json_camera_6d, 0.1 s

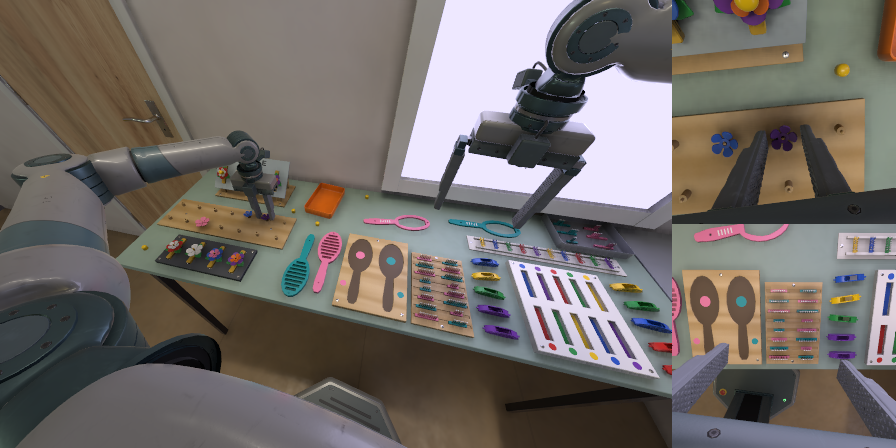R 268 -26 424, 0 68 74, 93 27 -25, 128. L -250 -32 794, 0 67 74, 98 13 -12, 39. Base. Camera 592, 0 -67 -74
{"right": {"position": [0.268, -0.026, 0.424], "rotation": [0.365, -0.686, 0.629, 0.931, 0.268, -0.248], "gripper": 0.128}, "left": {"position": [-0.250, -0.032, 0.794], "rotation": [0.181, -0.727, 0.662, 0.983, 0.131, -0.125], "gripper": 0.039}, "base": [0.000, 0.000, 0.000]}

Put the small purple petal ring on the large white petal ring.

{"right": {"position": [0.268, -0.026, 0.424], "rotation": [0.365, -0.686, 0.629, 0.931, 0.269, -0.247], "gripper": 0.128}, "left": {"position": [-0.249, -0.032, 0.794], "rotation": [0.181, -0.728, 0.661, 0.983, 0.131, -0.125], "gripper": 0.028}, "base": [0.000, 0.000, 0.000]}
